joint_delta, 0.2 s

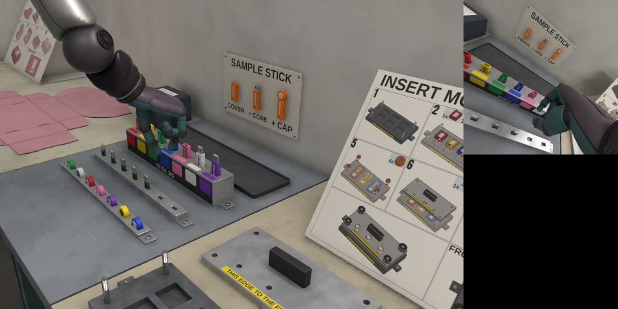R joints -11 42 -23 117 -35 -22 43, 542 -51 100, 5 0 -100, 99 -11 5, 5, tips 15 32 125, 16 61 125, 6 43 74, -10 40 66, -21 40 59. Torso joints 737. Base. Camera 145 -735 447, 58 70 -42, 78 -63 1

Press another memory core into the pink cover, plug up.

R435563456545586411460499i499501499m500500500r500500500l500500500 B500500500
